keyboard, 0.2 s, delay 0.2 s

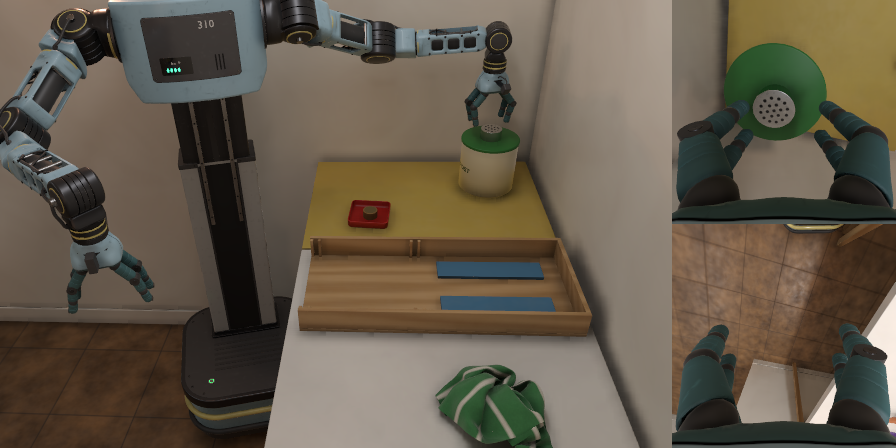R -440 708 816, 0 100 0, 98 0 19, 112, tips 19 -66 131, 19 66 131, -19 66 131, -19 -66 131. L 394 704 1506, 0 100 0, -98 0 -19, 72, tips 19 44 131, 19 -44 131, -19 -44 131, -19 44 130. Base. Camera 928, -2 57 82, 100 4 0

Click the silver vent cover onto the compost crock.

L> a25 r7 s7 z2
